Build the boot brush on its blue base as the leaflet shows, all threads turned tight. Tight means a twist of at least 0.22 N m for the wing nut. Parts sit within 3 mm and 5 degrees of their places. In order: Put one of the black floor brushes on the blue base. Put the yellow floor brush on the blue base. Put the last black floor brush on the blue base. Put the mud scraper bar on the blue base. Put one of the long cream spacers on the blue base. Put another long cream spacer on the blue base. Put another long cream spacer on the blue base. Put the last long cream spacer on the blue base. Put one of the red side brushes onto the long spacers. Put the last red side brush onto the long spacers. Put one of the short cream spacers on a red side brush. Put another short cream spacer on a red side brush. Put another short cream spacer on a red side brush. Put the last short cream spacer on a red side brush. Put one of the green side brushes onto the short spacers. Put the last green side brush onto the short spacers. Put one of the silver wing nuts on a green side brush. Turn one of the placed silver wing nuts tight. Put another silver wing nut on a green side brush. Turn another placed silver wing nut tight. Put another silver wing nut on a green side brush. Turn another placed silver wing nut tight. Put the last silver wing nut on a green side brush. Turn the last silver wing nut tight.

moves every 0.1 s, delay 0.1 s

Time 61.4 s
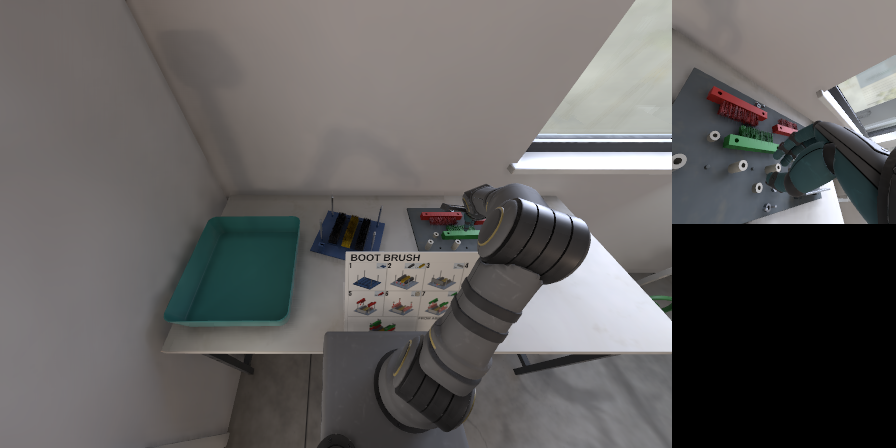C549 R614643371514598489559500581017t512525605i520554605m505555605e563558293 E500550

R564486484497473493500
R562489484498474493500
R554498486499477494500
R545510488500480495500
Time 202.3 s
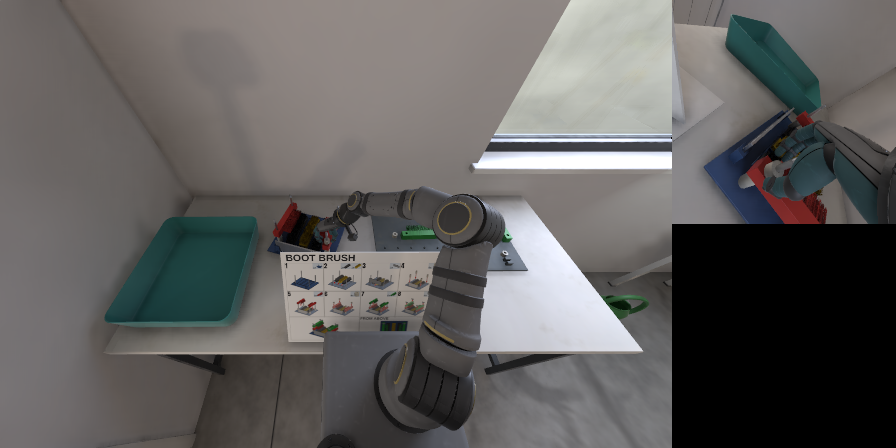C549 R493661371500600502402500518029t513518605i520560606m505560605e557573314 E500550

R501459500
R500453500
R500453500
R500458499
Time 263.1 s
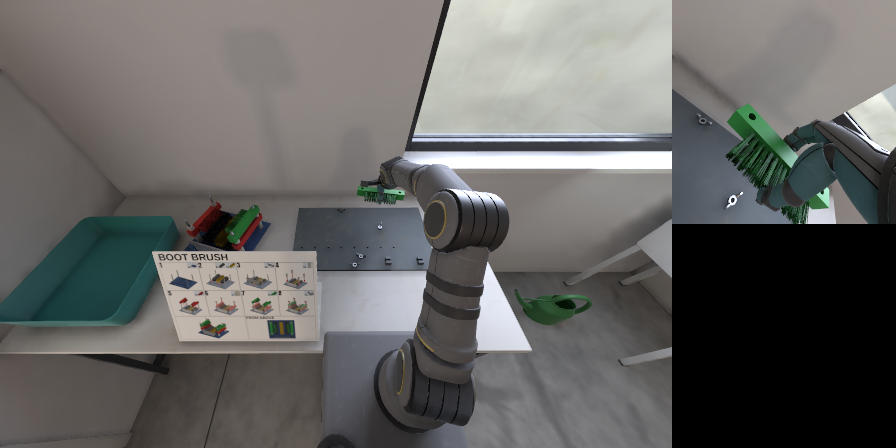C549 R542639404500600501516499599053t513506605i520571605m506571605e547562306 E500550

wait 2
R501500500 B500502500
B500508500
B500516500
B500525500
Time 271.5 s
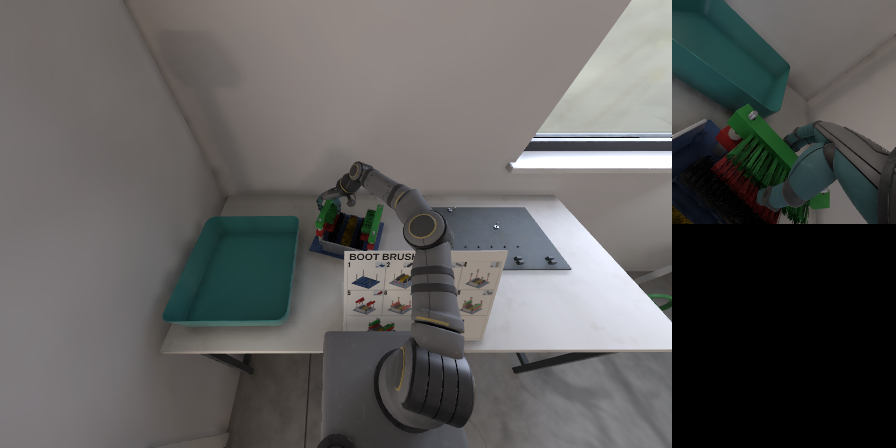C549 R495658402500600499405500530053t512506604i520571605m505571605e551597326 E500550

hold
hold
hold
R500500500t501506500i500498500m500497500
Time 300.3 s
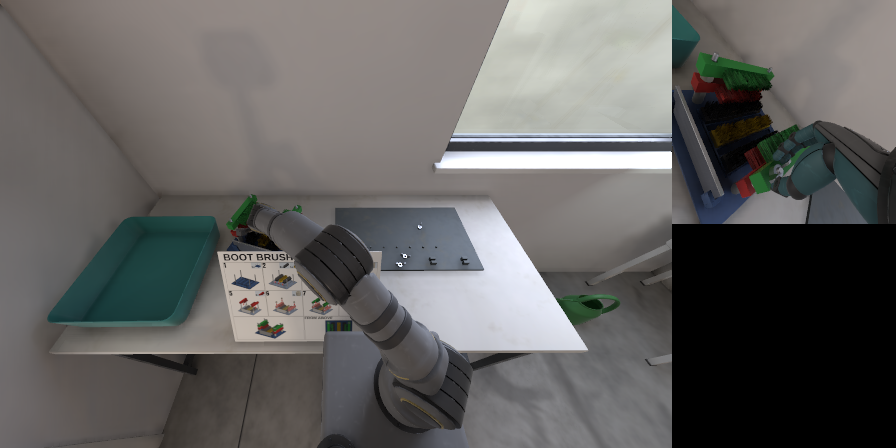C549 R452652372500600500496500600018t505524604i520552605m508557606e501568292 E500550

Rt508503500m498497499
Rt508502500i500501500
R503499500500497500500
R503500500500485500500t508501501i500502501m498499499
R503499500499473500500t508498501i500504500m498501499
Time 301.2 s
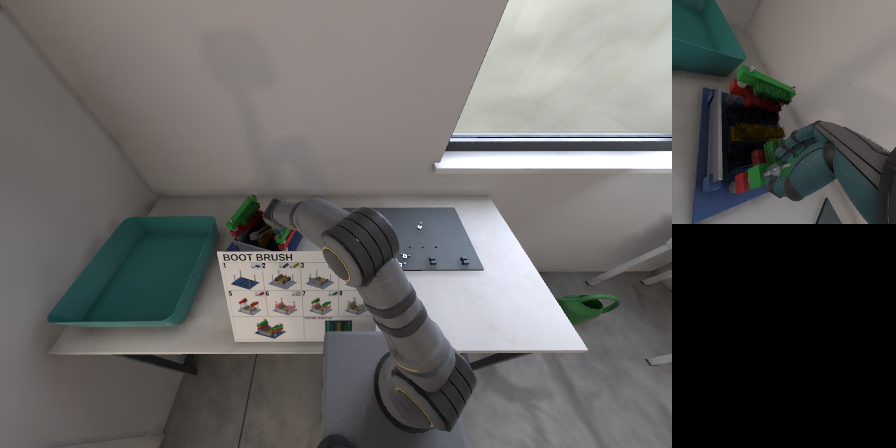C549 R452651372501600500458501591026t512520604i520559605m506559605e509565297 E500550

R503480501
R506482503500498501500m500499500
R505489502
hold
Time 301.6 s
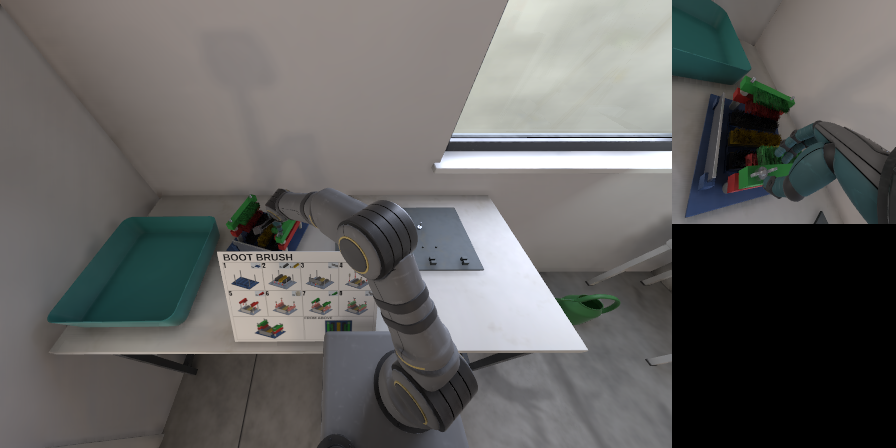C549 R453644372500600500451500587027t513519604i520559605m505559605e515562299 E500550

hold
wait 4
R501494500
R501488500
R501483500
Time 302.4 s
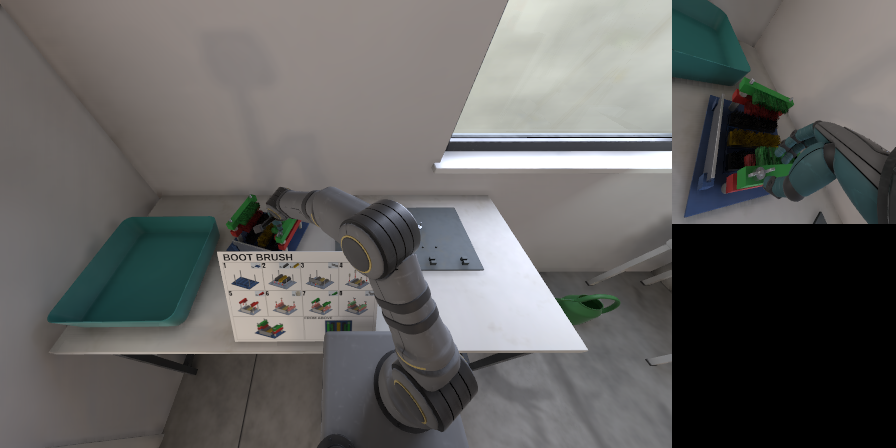C549 R453644372500600500451500587027t513519604i520559605m505559605e516562298 E500550

R501483500
R501487501
hold
hold
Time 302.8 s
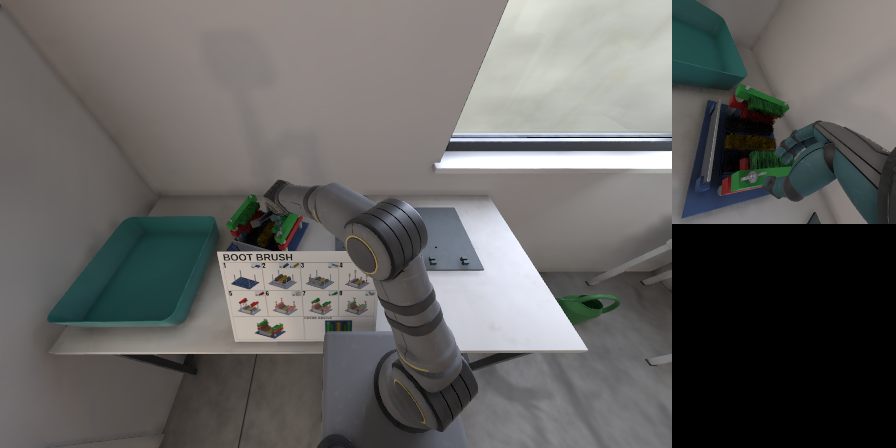C549 R453638372500600500451500587027t513519604i520559605m505559605e518560297 E500550

R501500500
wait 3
R503500502500501500500
R511504508498507500500
R527511520494517500500e503507512
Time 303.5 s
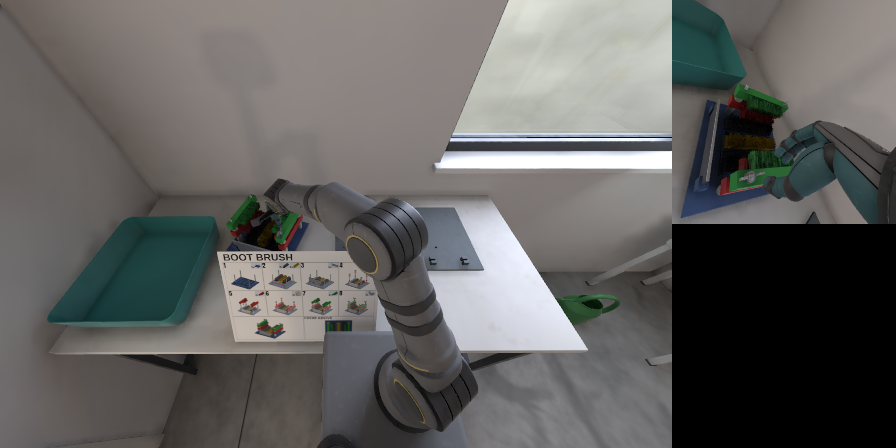C549 R454638373500600500452500588027t513519604i520559605m505559605e518560297 E500550

R549519534490530501500e506512520
R572527546487543501500e510518527
R594533551486555501500e513523532
R614538550487565501500e519528535
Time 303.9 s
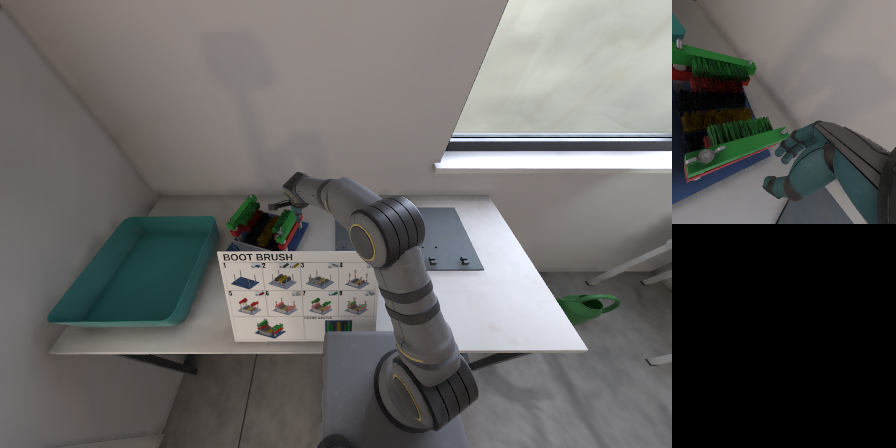C549 R473646385496599487492513599027t513519604i520559605m505559605e519564304 E500550

R632540542490573499500e525531536
R644541530493578496500e530535535
R647538514496579493500e534537532
R643534499499576489500e536538526
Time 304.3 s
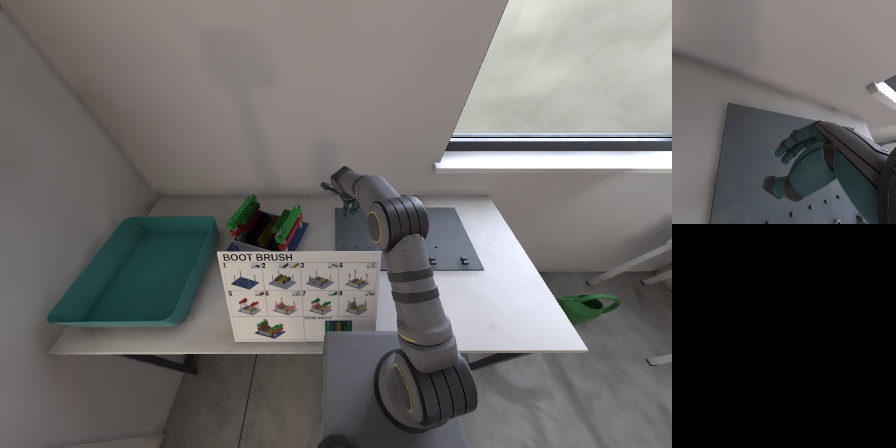C549 R521661399482597484574524563027t513519604i520559605m505559605e528576317 E500550

R632528485501570486500e536536520
R613522476502561485500e533532515
R591517473502549486500e528527510
R565511476502536488500e521520506
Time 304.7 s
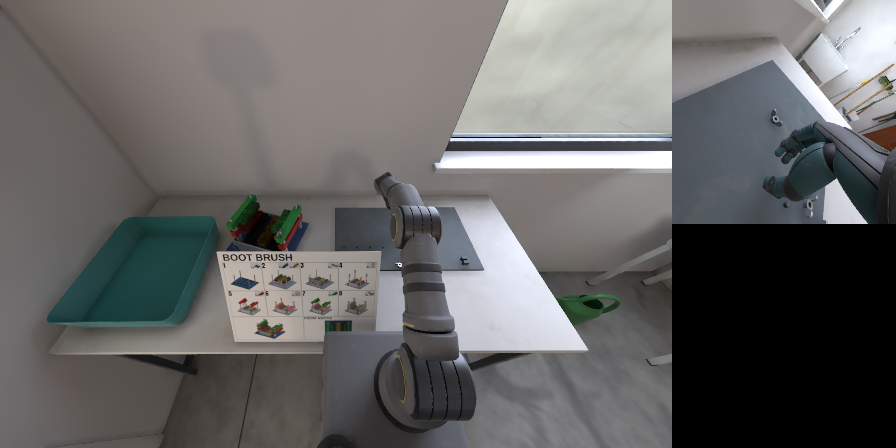C549 R568671394490600498598509483027t513519604i520559605m505559605e541589325 E500550

R539506484501521491500e513513503
R518502492500510495500
hold
hold
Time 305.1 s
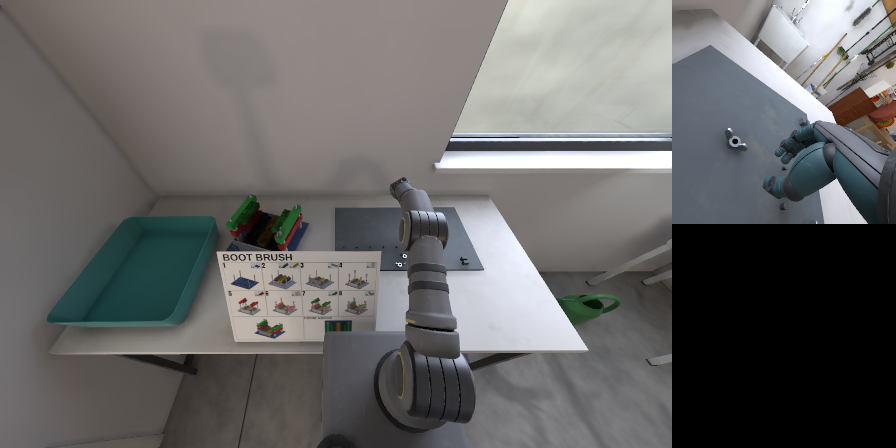C549 R582673389500600500591500458027t513519604i520559605m505559605e547594326 E500550

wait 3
R499500500
hold
hold
R500500500
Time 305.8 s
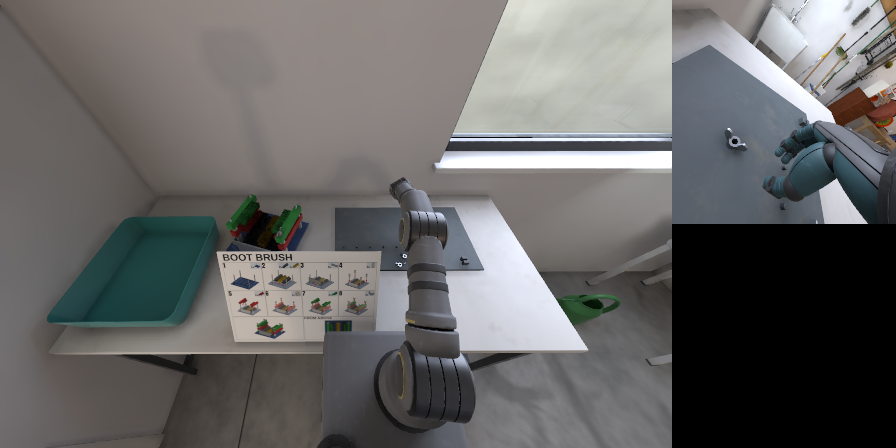C549 R582673389500600500591500458027t513519604i520559605m505559605e547595326 E500550

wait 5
R497496504500497500500
R494492510500493500500
R492488514500490500500
R492487515500490500500
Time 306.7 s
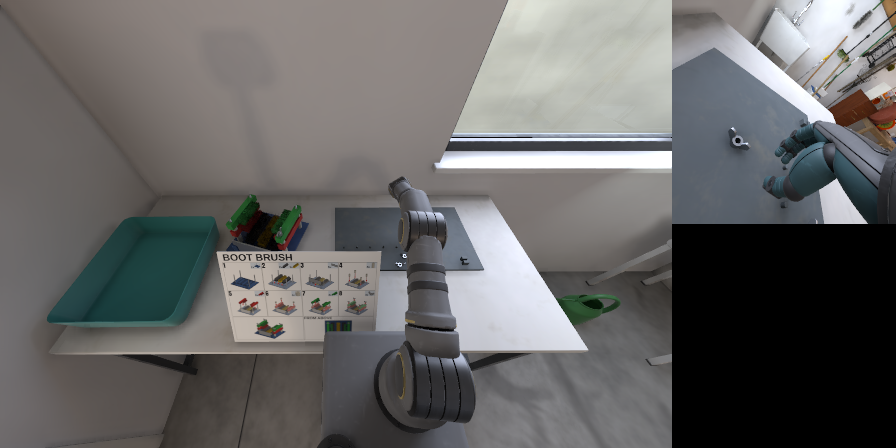C549 R581672390500600500592500461027t513519604i520559605m505559605e547595326 E500550

R495491510
R497496505500497500500
hold
hold
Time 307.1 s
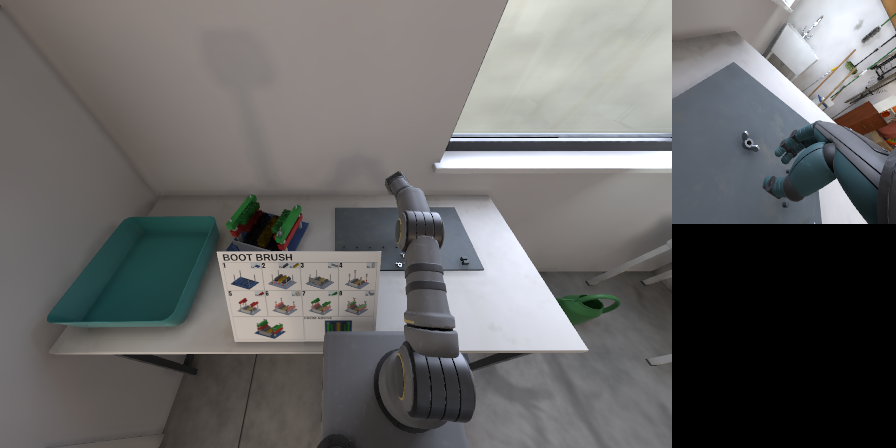C549 R578669394500600500595500469027t513519604i520559605m505559605e546595327 E500550

hold
B500496500
B500484500
B501470500
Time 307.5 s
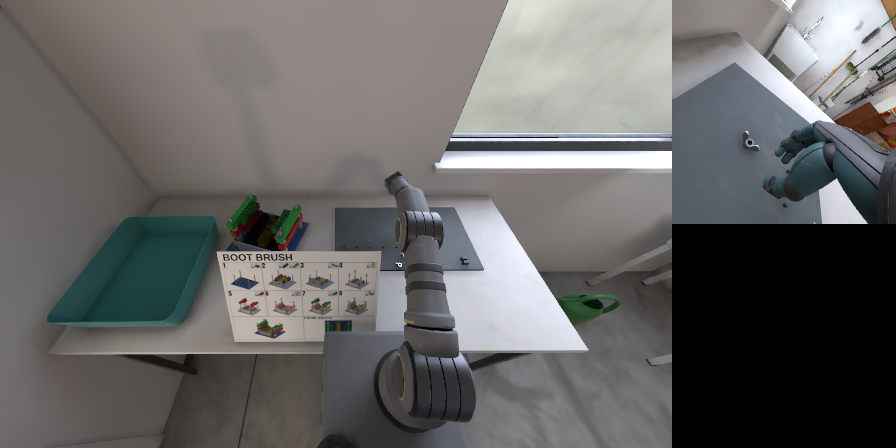C549 R578669395501600500595499470027t513519604i520559605m505559605e546595327 E500550

B501465500
B500472500
B500486500
hold
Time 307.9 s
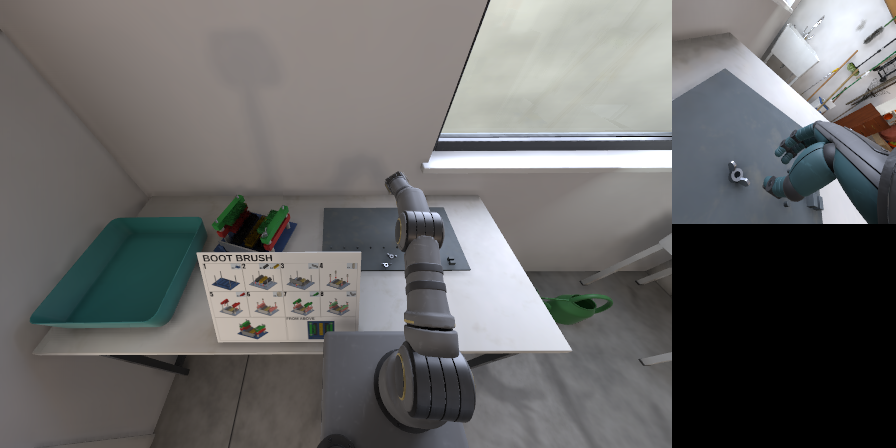C549 R578669394500600500595500470027t513519604i520559605m505559605e544595326 E500550

hold
hold
hold
hold
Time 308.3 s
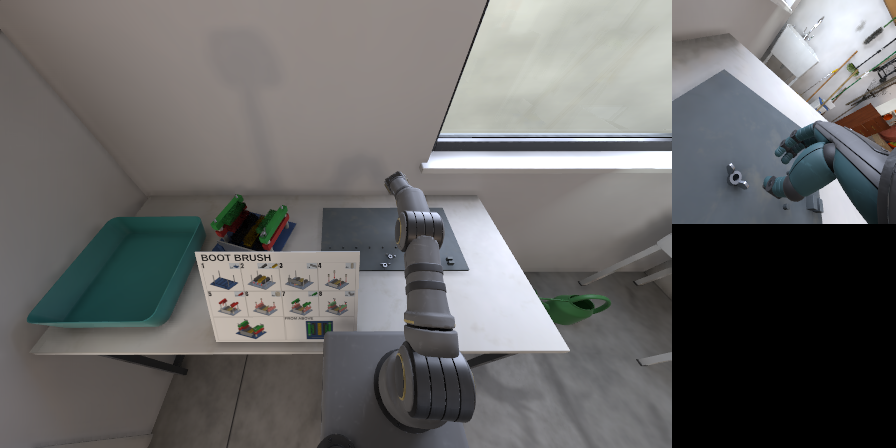C549 R578669395500600500595500470027t513519604i520559605m505559605e546595327 E500550

hold
R496504506500496500500
R493508512500492500500
R491511516500490500500
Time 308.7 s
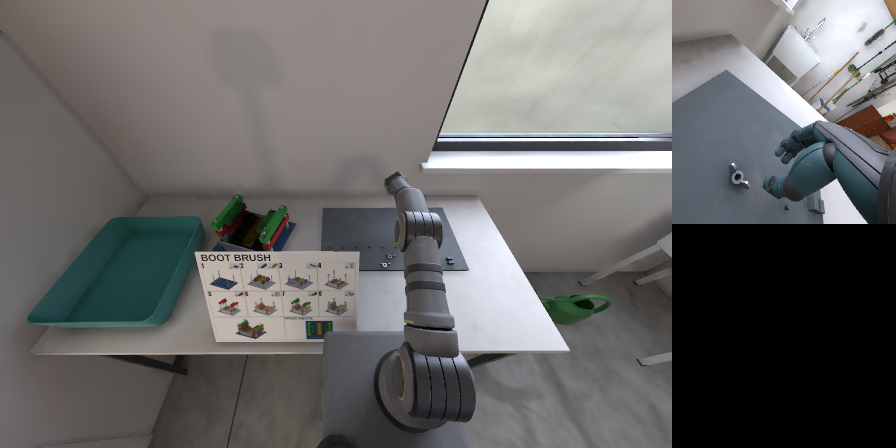C549 R577670396500600500596500472027t513519604i520559605m505559605e545595327 E500550

R492511514500491500500
R495508508
hold
hold
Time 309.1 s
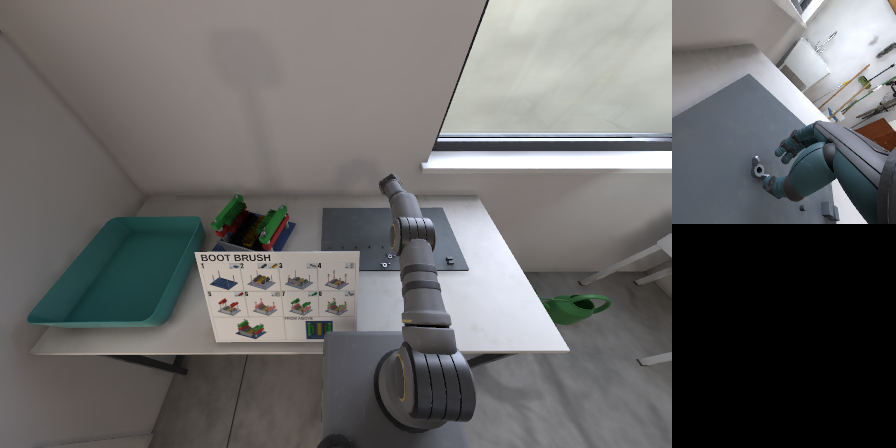C549 R575673400500600499598499482027t513519604i520559605m505559605e544601328 E500550

R501499500
hold
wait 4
R501509503
R502519505501501501500
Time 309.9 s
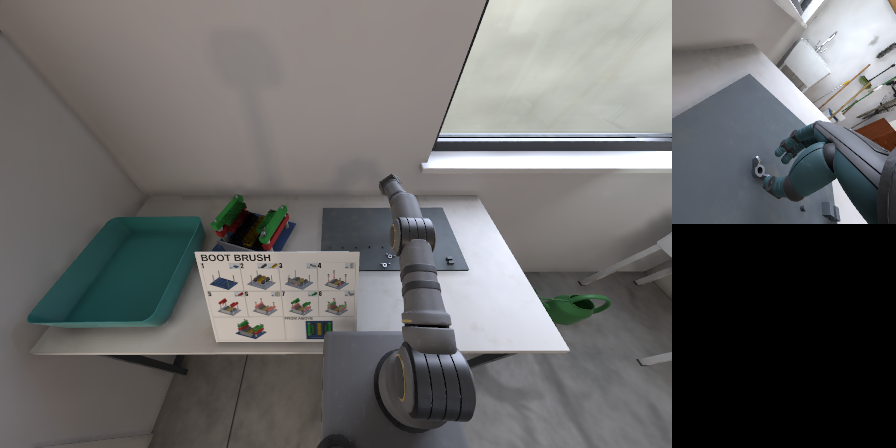C549 R575673400500600500598500482027t513519604i520559605m505559605e544601328 E500550

R502524504
R502522502
R501513500
R501506500
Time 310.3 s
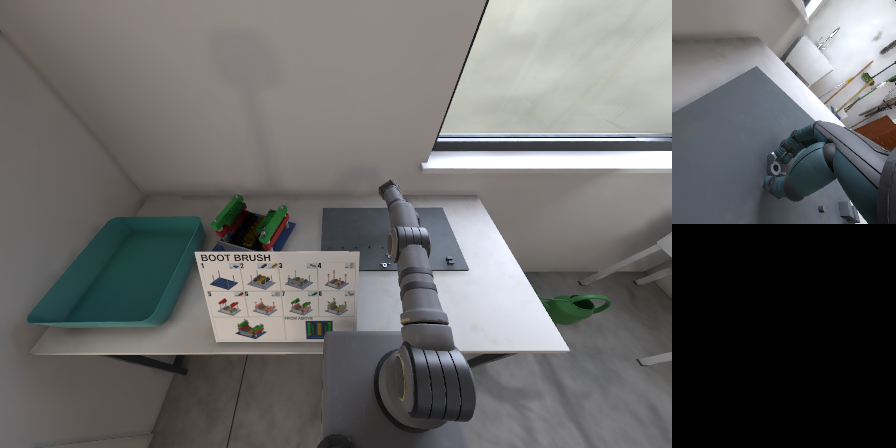C549 R575682402499600500598501481027t513519604i520559605m505559605e544610329 E500550

R500501500
Rm500501500
hold
Rt500502500i500498500m500498500
Rt500504500i500496500m500496500
hold
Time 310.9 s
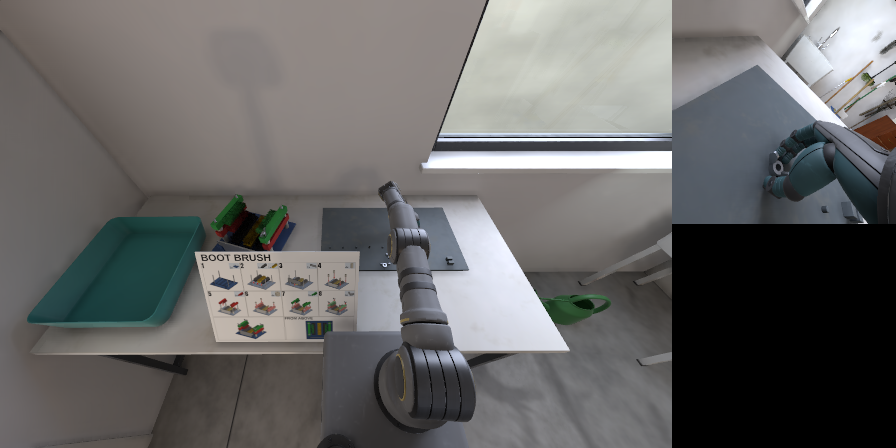C549 R575682402500600501598500481026t513520604i520559605m505559605e544612329 E500550

Rt499504500i500495500m500495500
Rt499503500i500495500m500496500
Rt500503500i500495500m500496500
Rt500503500i500494500m500495500
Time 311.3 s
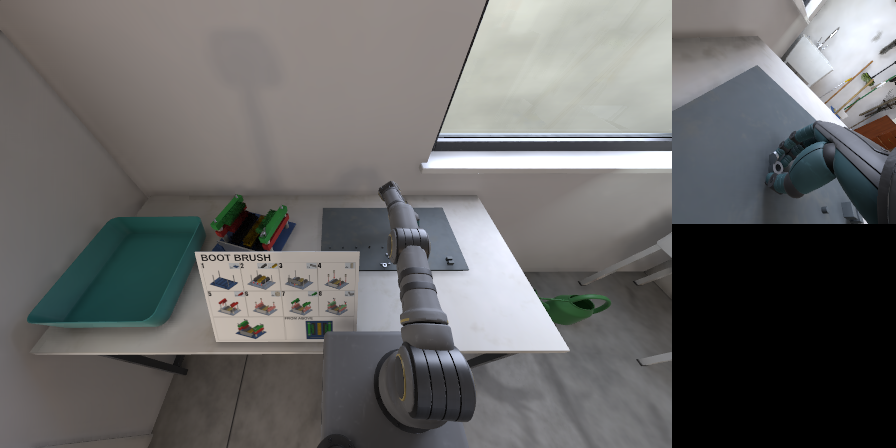C549 R575682402500600501598500481017t513524604i520555606m505553605e544612329 E500550

Rt500503500i500494499m500495500
Rt500504500i500494499
Rt500502499i500499499m500499499
Rt500506498i500499499m500498498
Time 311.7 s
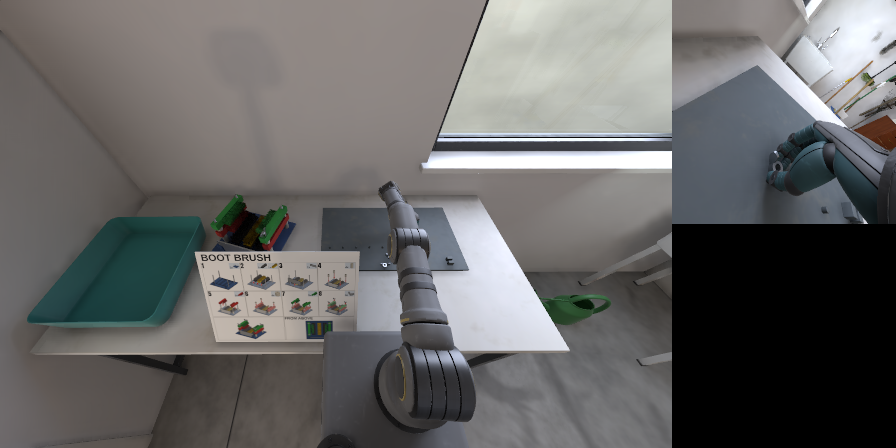C549 R575682402500600501598500481010t513526605i520549605m505549605e544612329 E500550

Rt501507497i499498499m500497498
hold
Rt500506499
Rt500506499
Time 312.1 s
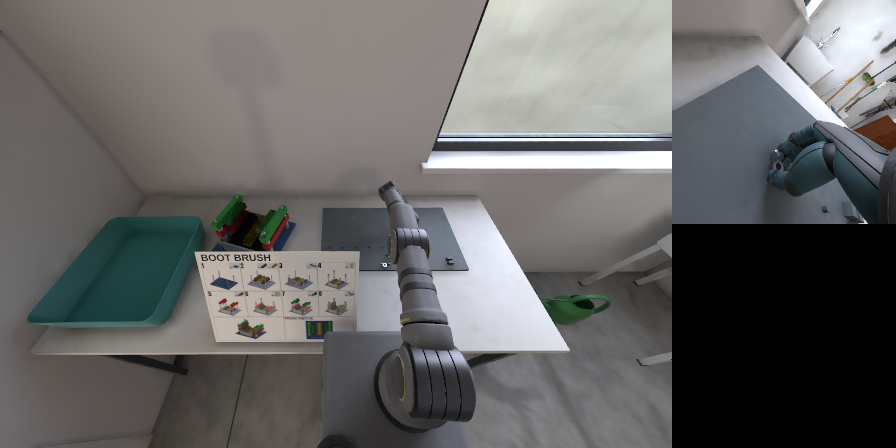C549 R575682402500600501598501481009t513528603i520550605m505549605e544612329 E500550

hold
hold
R498491500500499500500
R494481500500498500500
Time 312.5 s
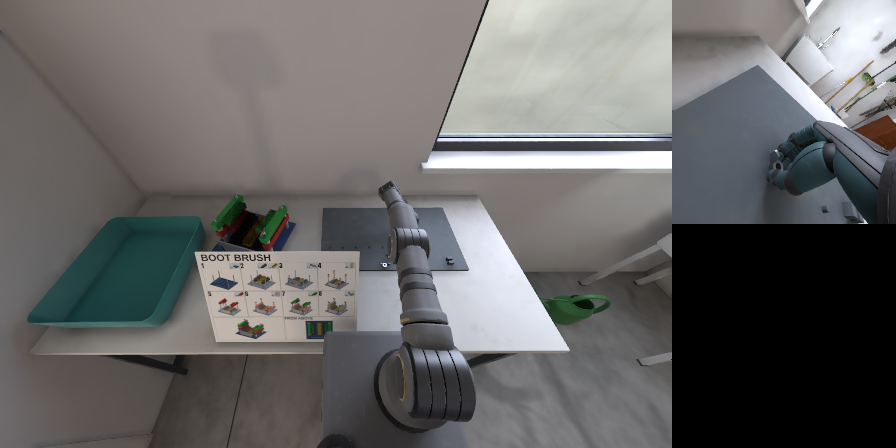C549 R575682402500600501598501481009t513528604i520550605m505549605e544612329 E500550

R484471501500494500500
R473468501500490500500
R459466501500485500500
R451466501499483500500
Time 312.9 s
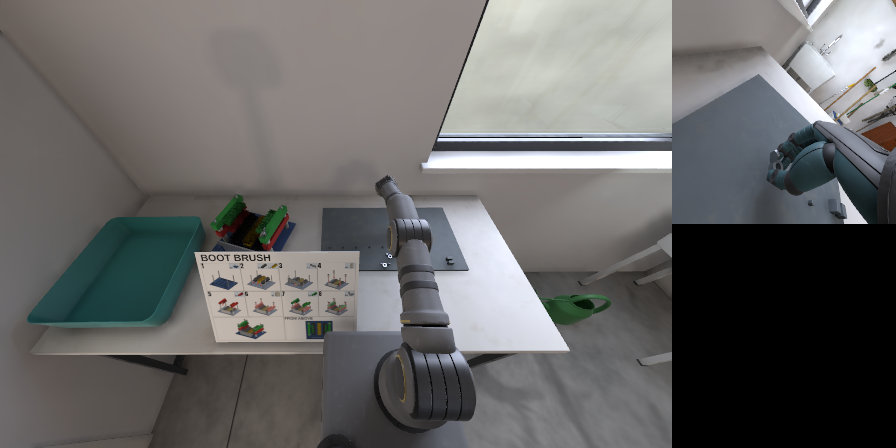C549 R570674402500600501599500488009t513528604i520550605m505549605e542601328 E500550

R446465501499481500500
R445465502500480500500
R444465502500480500500
R444465502500480500500
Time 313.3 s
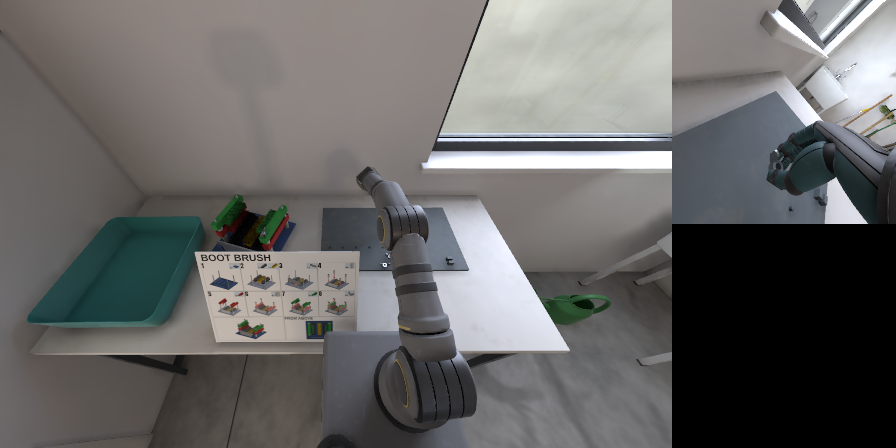C549 R551661403500600500599500511009t513528604i520550605m505549605e534586324 E500550

R444465502500480500500e487481488
R445466502500481500500
R451469501500482500500
R457473501499484500500
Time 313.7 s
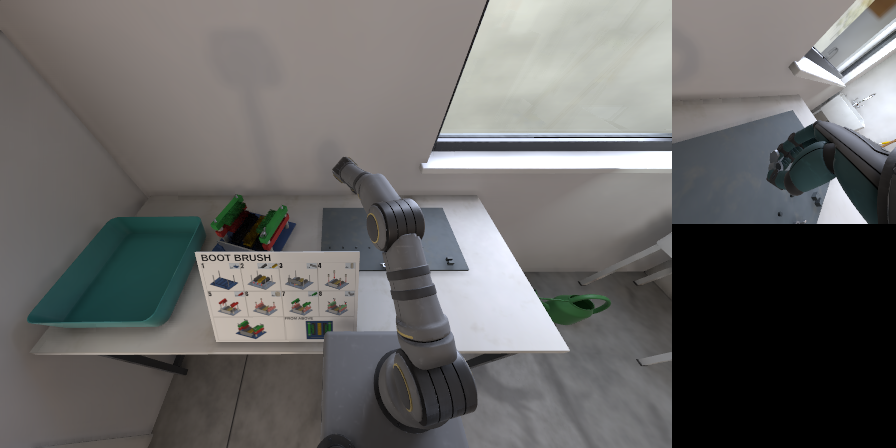C549 R530648404500600501593500536009t513528604i520550605m505549605e528579319 E500550

R473482501500490501500
hold
hold
hold
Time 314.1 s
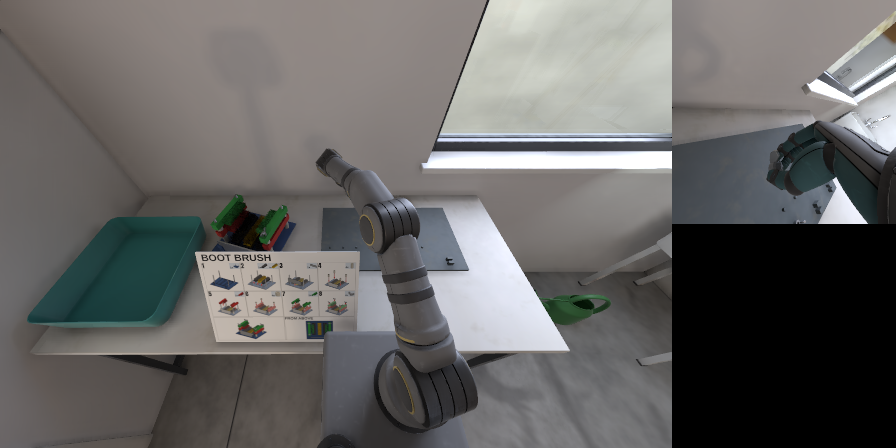C549 R518641404500600500587500549009t513528604i520550605m505549605e525577317 E500550

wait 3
R502500500
hold
R502499500t499506498
hold
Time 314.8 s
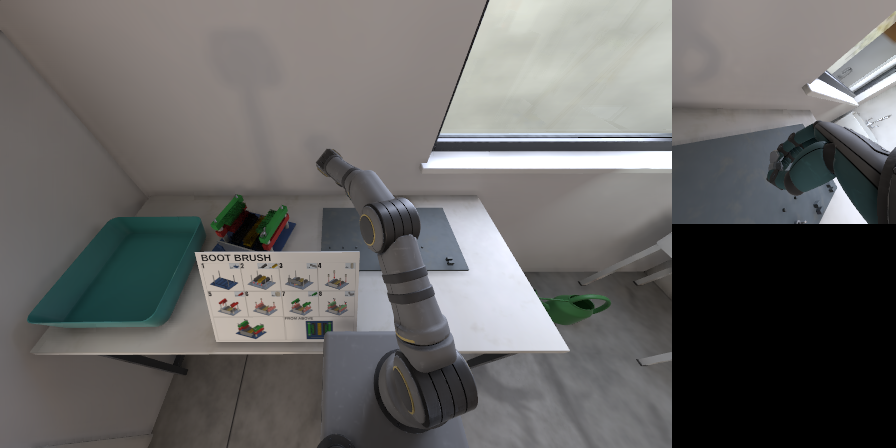C549 R518641404499600500587500549009t513528604i520550605m505549605e525577317 E500550

hold
hold
B500503500
B500511500
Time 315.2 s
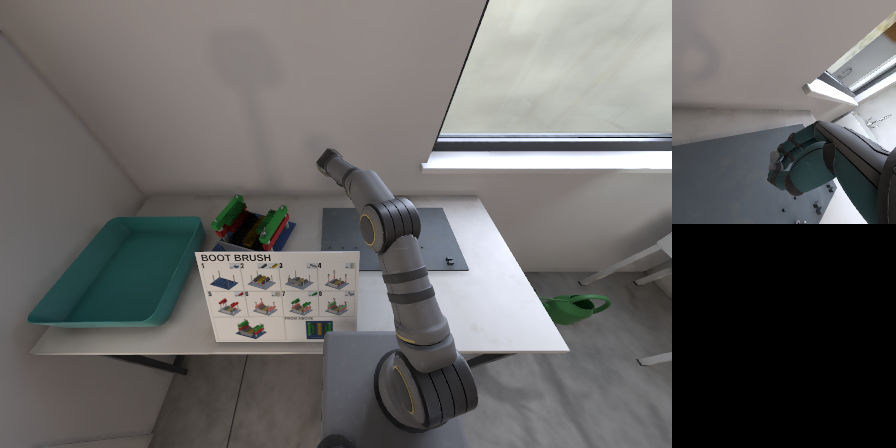C549 R518641404499600500587500549009t512528604i520550605m505549605e525577317 E500550

B500524501
B500536501
B500546501
B499554501
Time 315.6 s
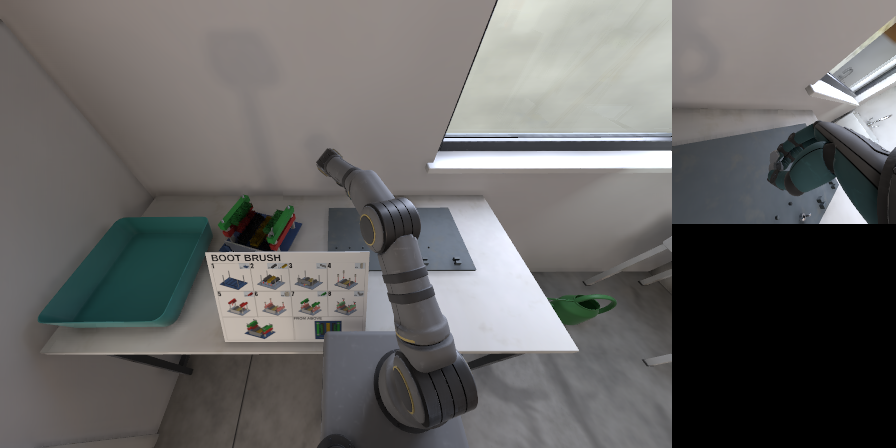C549 R518641404499600500587500549009t512528604i520550605m505549605e524577317 E500550

B499560501
B500563501
B500564502
R501500500 B499563502
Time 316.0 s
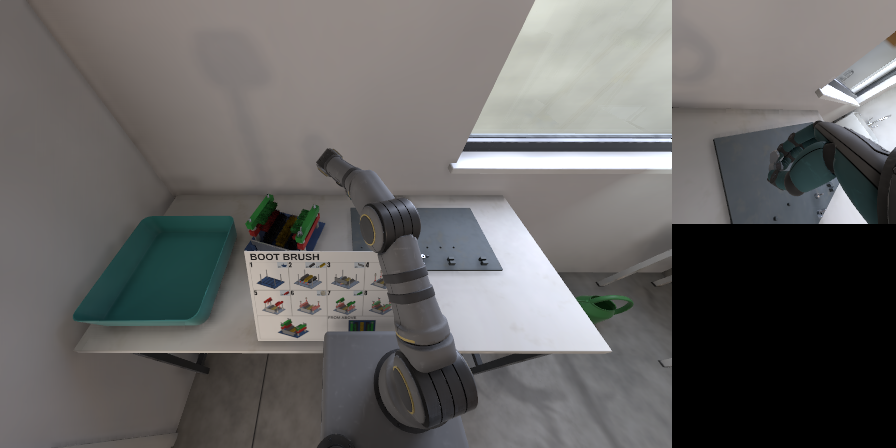C549 R518641404499600501587500549009t512528604i520550605m505549605e525577317 E500550

B499558501
B500551501
B500542501
B500531501
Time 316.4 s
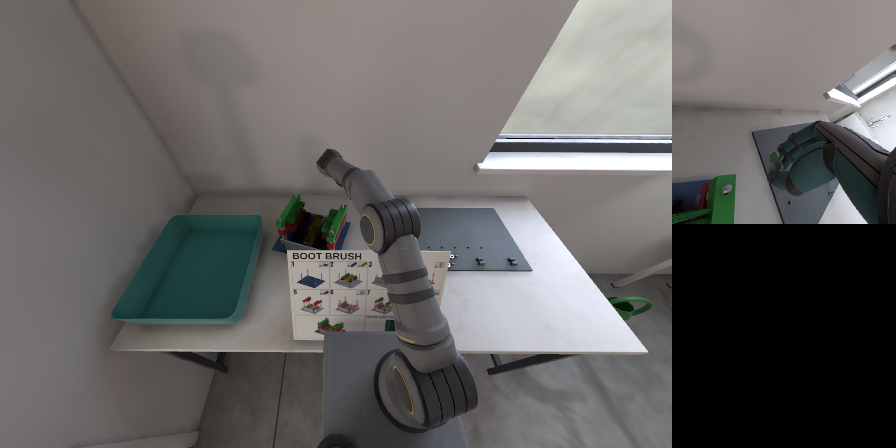C549 R519641404500600500587500549009t512528604i520550605m505549605e526577317 E500550

B500519500
hold
hold
R502501500 B500500500
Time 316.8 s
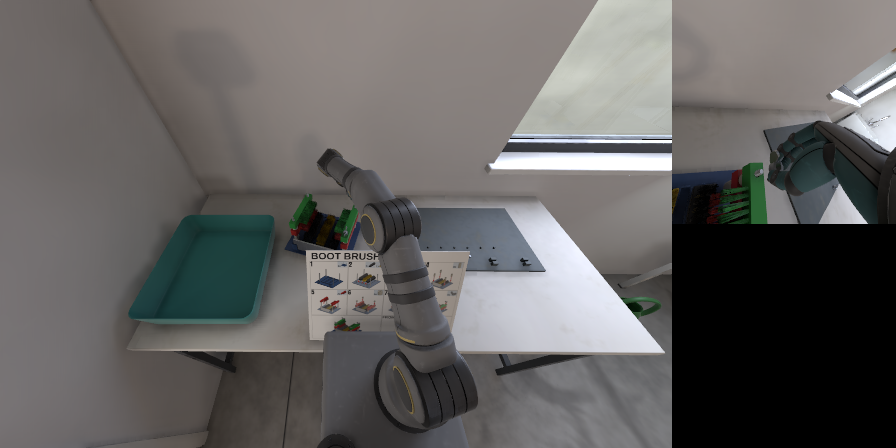C549 R519641404500600500587500549009t512528604i520550605m505549605e526577317 E500550

R502512501
R502522503
R504520503i500498500m500496499
hold
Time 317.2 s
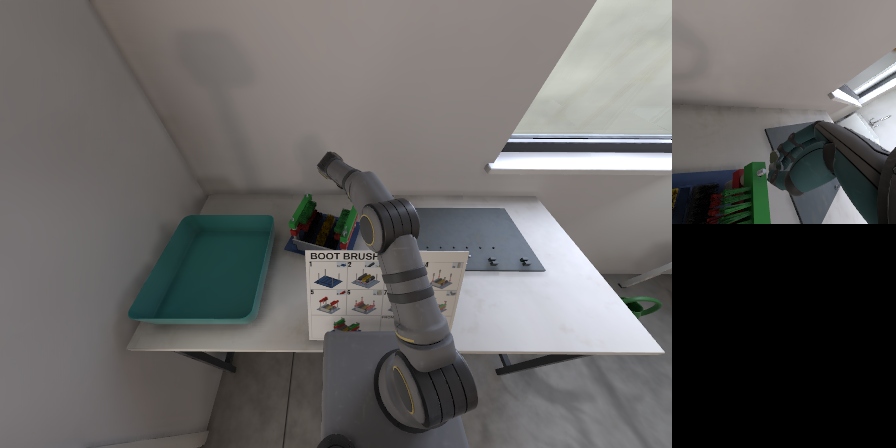C549 R519645404500600500587500549009t512528604i520550605m505549605e525578318 E500550

R502502500
R501500499
hold
hold
hold
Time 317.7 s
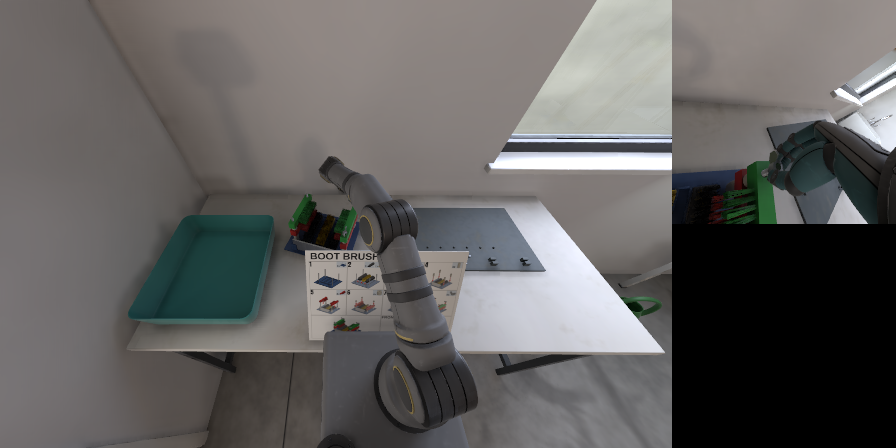C549 R520647405499600500587500549009t512528604i520550606m506549605e525579318 E500550

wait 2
R501500499
R502502499
R502503499
R501505500
R501505500
R501505500t501506498m499495497
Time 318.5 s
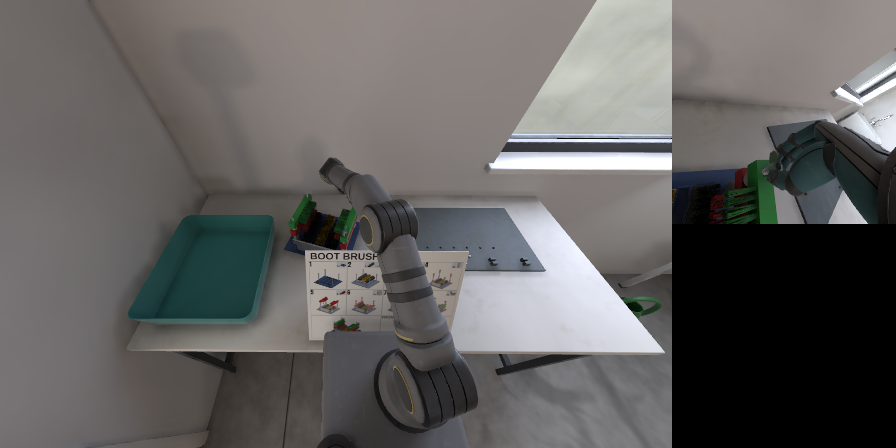C549 R520649404499600500587500549009t512528604i520550606m506549605e525579318 E500550

R501505499
R501505500
R501504500
Rm500497499
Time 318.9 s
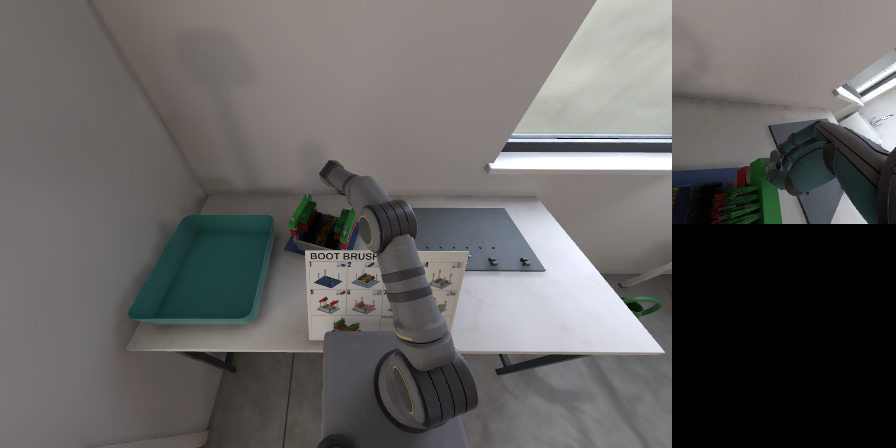C549 R520651404499600500587500549008t513528604i520550606m505548604e525580318 E500550

hold
hold
R501501500
R501503500
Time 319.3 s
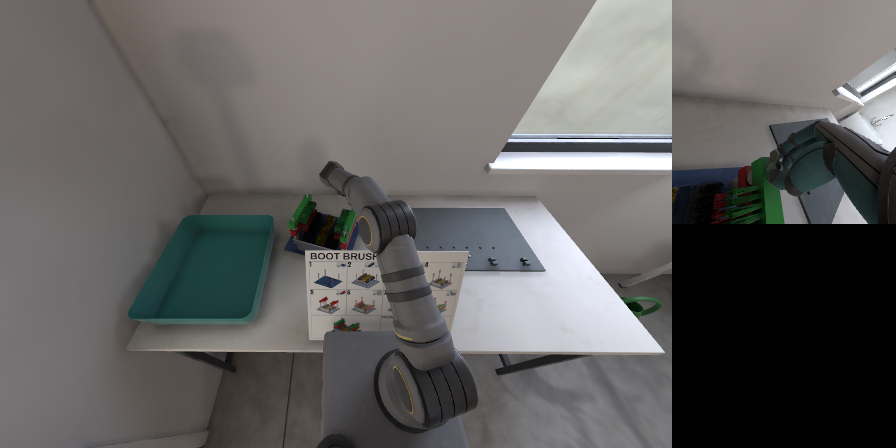C549 R520651404499600500587500549008t513528604i520550606m505548605e525580319 E500550

hold
R501501500
hold
R501501500
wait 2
R502499500t499503499i500499499m500499499
